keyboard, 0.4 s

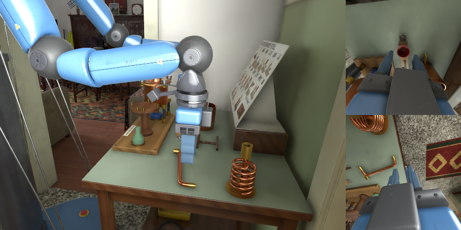R 42 271 464, 0 100 0, -20 0 -98, 28. L 80 315 1041, 0 100 0, 90 0 -44, 54. Base. Camera 1176, 1 35 94, 100 -2 0

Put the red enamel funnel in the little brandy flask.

L> d1 f24 w1 q1
